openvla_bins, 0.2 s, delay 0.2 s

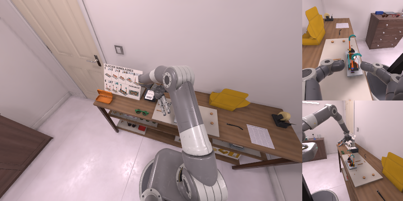R 174 6 802, 82 57 10, -44 73 -53, 34, tips 0 -30 158, 30 124 158, 0 28 160, -30 124 158. Base. Camera 869, 0 -61 -80

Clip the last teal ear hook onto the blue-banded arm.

126 128 130 129 126 133 57 128 128 128 128 128 128 128 128 128 128 128 128 128 128 128
